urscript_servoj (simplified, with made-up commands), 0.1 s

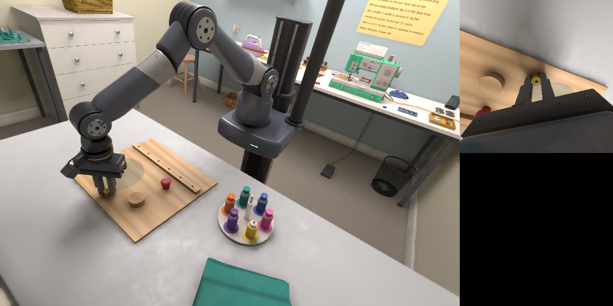R joints 13 66 54 0 60 -46, 641 -136 26, 0 0 -100, 54 -84 0, 19. Torso joints 512. Base. Camera 889 354 546, -72 -37 -58, -54 83 14
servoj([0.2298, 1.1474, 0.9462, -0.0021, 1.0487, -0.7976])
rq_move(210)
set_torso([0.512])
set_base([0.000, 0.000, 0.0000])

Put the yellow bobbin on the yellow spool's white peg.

servoj([0.2244, 1.0995, 0.9576, -0.0019, 1.0854, -0.7923])
rq_move(224)
set_base([0.000, 0.000, -0.0001])
